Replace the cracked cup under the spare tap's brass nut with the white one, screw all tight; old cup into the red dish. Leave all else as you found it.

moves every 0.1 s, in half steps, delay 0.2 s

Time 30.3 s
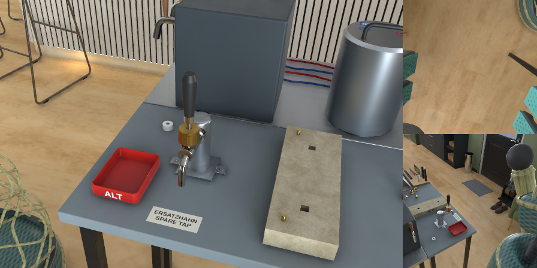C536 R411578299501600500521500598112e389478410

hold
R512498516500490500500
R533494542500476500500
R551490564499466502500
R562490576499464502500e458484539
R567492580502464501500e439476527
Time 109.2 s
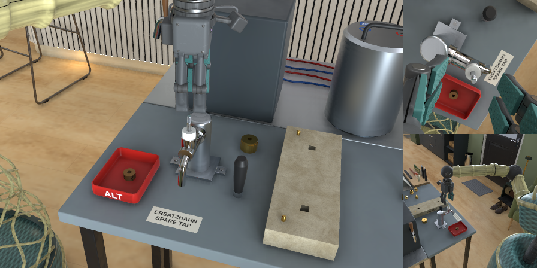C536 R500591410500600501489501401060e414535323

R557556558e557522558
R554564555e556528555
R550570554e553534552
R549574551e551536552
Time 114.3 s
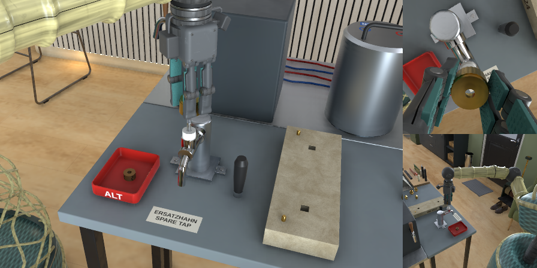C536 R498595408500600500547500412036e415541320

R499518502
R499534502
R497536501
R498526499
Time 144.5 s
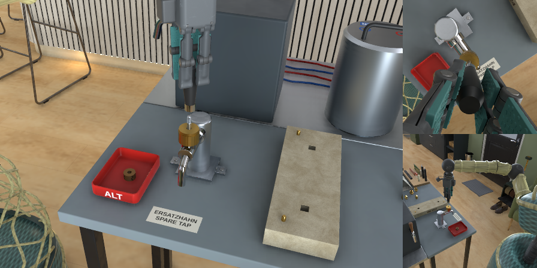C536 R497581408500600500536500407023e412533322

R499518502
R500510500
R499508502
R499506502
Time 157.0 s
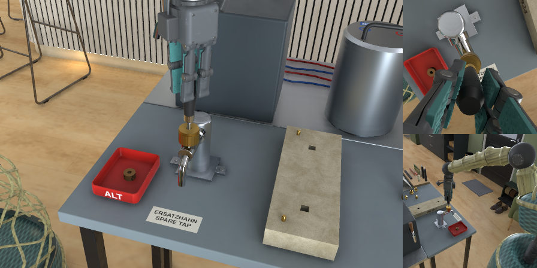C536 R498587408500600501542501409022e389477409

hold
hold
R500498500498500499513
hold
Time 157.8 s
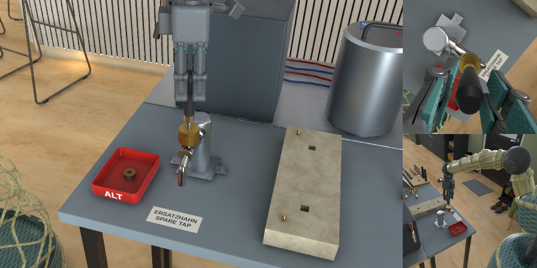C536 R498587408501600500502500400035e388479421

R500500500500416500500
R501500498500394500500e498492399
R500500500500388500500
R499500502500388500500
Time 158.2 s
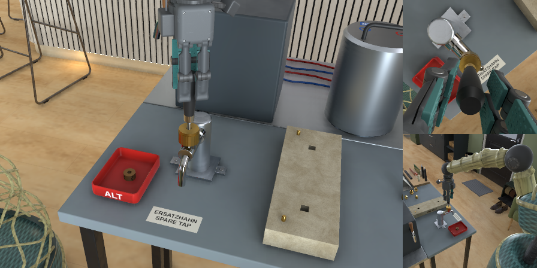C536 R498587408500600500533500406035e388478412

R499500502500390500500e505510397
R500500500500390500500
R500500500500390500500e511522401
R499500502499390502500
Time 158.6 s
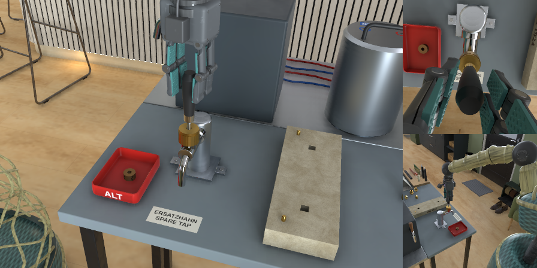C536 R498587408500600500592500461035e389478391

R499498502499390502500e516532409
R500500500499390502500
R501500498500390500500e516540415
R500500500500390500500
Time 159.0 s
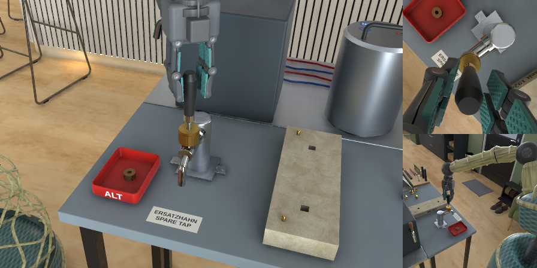C536 R497587408500600500591500541035e392484370

R499500502499392502500e519546426
R501500503499390502500
R502500501500390500500e521550435
R500500500500390500500
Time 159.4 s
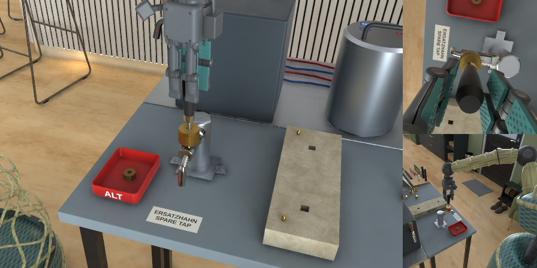C536 R497587408500600500532500595035e396493353

R497500501499390502500e519550447
R499500502499390502500
R502500501500390500500e520548456
R500500500500390500500
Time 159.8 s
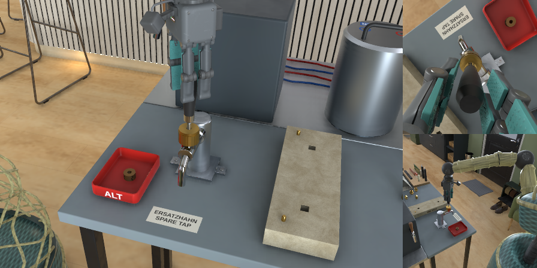C536 R497587408500600500443500582035e401506339

R497500501498390499500e520548464
R499500502498390499500
R500500500499390502500e520546471
R500500500499390502500
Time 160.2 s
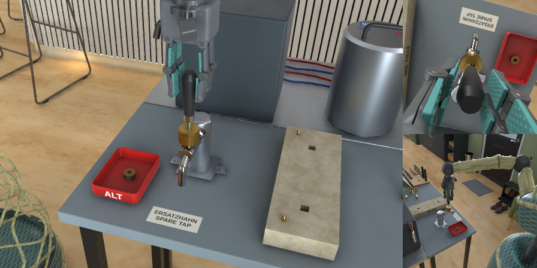C536 R497587408500600500403500524035e404513332

R499502502500390500500e518544476
R499500502498390499500
R500500500497390501500e516542482
R499500502497390501500
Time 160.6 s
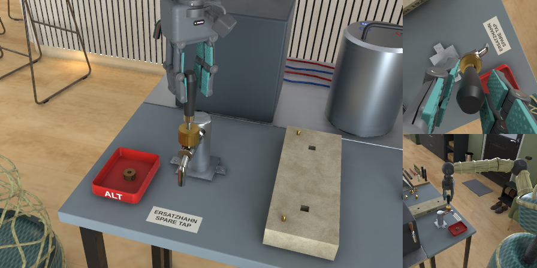C536 R497587408500600500417500444035e408522326

R499500502500394500500e516538484
R499498502500396500500
R500500500500396500500e514536488
R500502500497426501500
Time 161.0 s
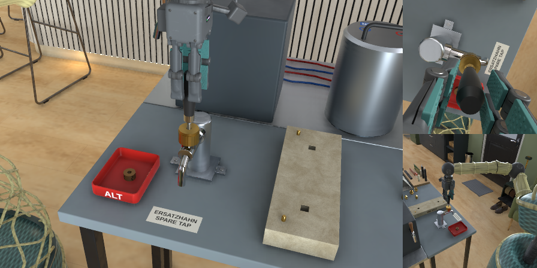C536 R497587408500600500483500401035e411531323

R500502500500468500500
R499498502500492500500
R499498502500500500464
hold
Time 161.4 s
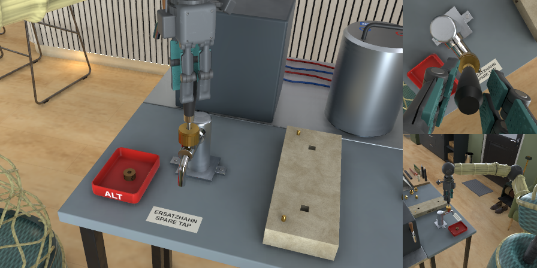C536 R497587408500600501536500407035e413536321

hold
hold
hold
R500500500500532500500
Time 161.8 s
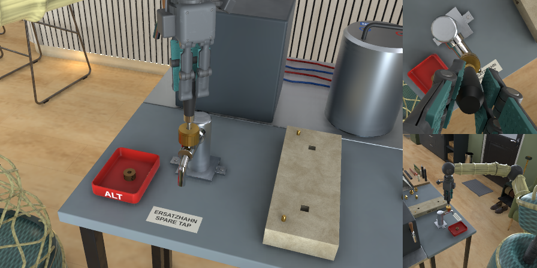C536 R497587408500600500536500407023e413536321

R500500500500574500500e492480506
R499500502500598500500
R499500502500604500500e488466513
R499500502500606500500
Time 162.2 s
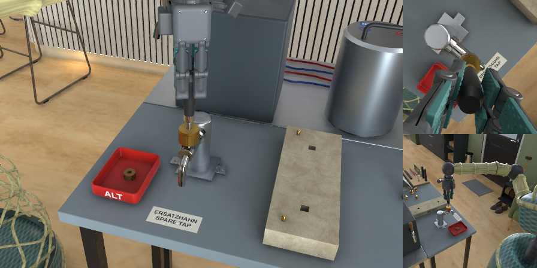C536 R497587408500600500501500400023e412533322

R499500502500610500500e484464516
R499500502500610500500
R499500502500610500500e485460520
R499500502501610498500
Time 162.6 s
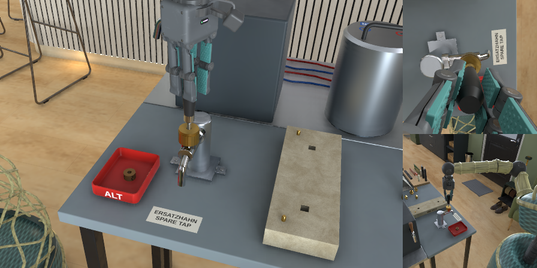C536 R497587408500600500428500430023e409526325

R501500503500610500500e483458526
R501500503500612500500
R501500503500612500500e483456533
R501500503500610500500
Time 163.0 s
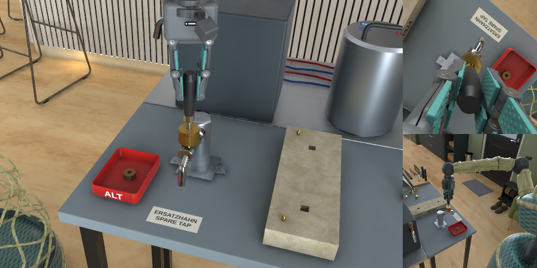C536 R497587408500600500400500505022e406517330

R501500503500610500500e484454539
R501500503500610500500
R501500503500610500500e483452547
R501500503500610500500
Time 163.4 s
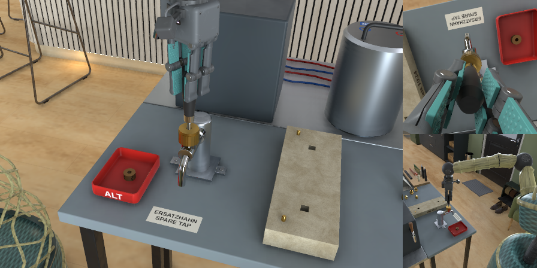C536 R497587408500600500436500577022e402507337

R501500503500610500500e482452555
R501500503500612500500
R502500501500612500500e481454567
R502500501500610500500
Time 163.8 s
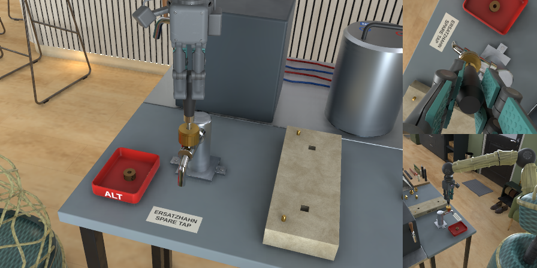C536 R497587408500600501513499599022e398497347

R502500501500610500500e484458577
R502500501497610501500
R502500501497610501500e487462588
R500500500498610499500
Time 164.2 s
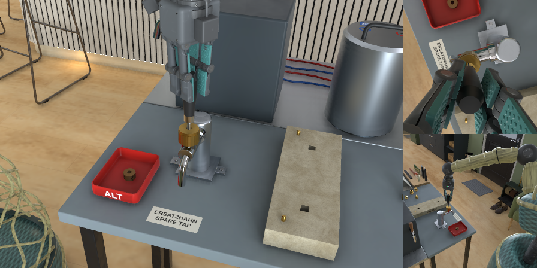C536 R497587408500600501582499557022e393487362

R500500500500610500500e487472593
R500500500500612500500
R500500500500610500500e491482600
R500500500497610501500e495488601
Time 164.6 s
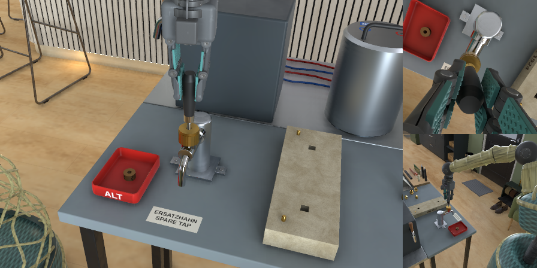C536 R498587408500600501598500478022e390480381

R500500500497610501500
R500500500498610499500e498500604
R500498500498610499500
R500498500498586499500
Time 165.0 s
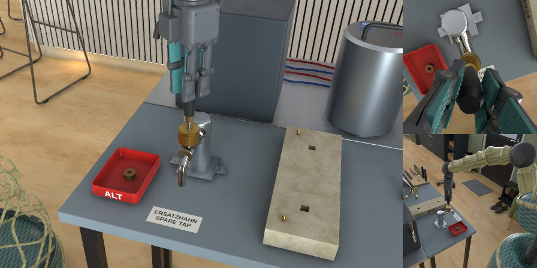C536 R498587408500600501550501413022e389477402

R500498500498542499500
hold
hold
R500498500498500499513
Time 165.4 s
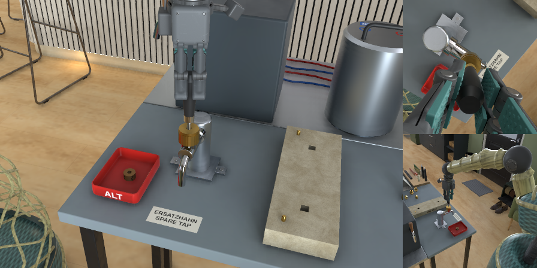C536 R498587408500600501502501400022e388478418

hold
hold
hold
R500500500499492502500
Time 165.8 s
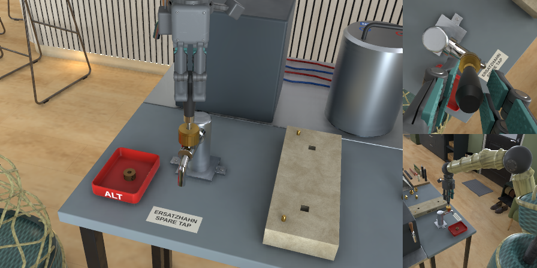C536 R498587408501600500502500400036e388478419

R498500499499454502500e501494452
R500502500500412500500
R501500498500394500500e500494399
R500500500500390500500
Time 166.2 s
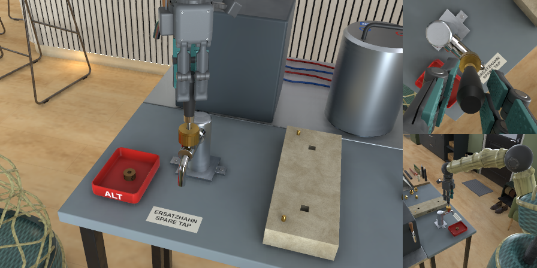C536 R498587408500600500525500403036e388478415

R499500502500390500500
R499500502500392500500e507514399
R499500502500392500500
R500500500500392500500e512524401
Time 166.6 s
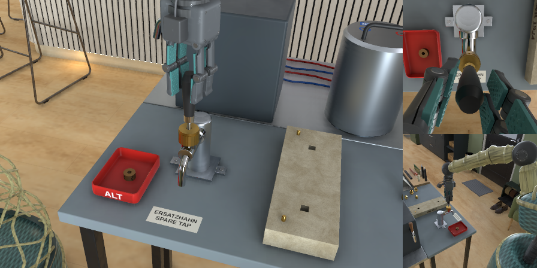C536 R498587408500600500588500452036e389478394

R499500502499390502500
R500500500499390502500
R500500500499392502500e517538413
R499500502500392500500
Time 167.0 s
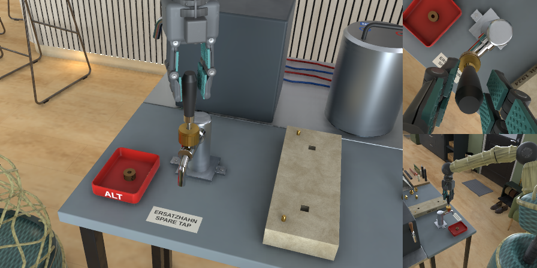C536 R497587408500600500595500532036e391482374

R500500500500392500500e518544422
R500500500499392502500
R502500501499392502500e521548433
R501500503500390500500
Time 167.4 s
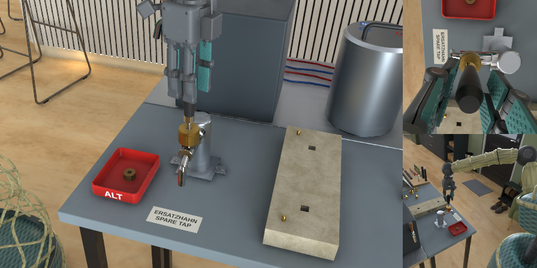C536 R497587408500600500542500591036e395491356

R499500502500390500500e518550443
R498500499500392500500
R500502500499392502500e521550454
R499502502497390501500
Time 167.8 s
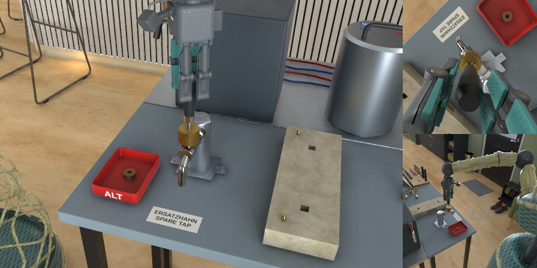C536 R497587408500600500462500593036e399501343

R499500502498390499500e520546462
R499498502500392500500
R501500498499392502500e518548468
R500502500499390502500
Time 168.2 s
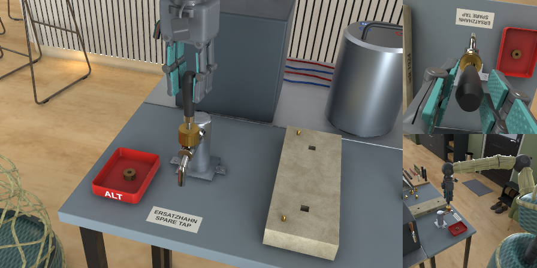C536 R497587408501600500407501536036e404511334

R499502502500390500500e517544474
R499500502498392499500
R500500500498392499500e517542478
R499500502499398502500
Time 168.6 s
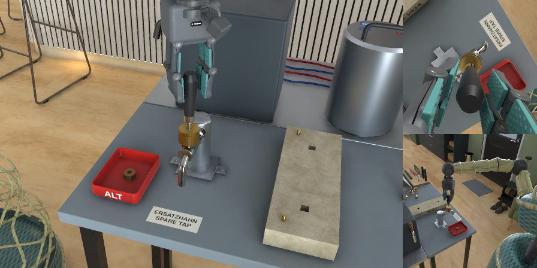C536 R497587408500600500410500456036e407521328

R500500500500436500500
R499500502500476500500
hold
R502500501500500500464
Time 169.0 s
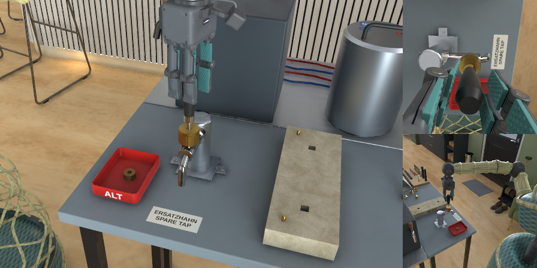C536 R497587408500600500449500414036e410528324

hold
hold
hold
R499500502500508500500
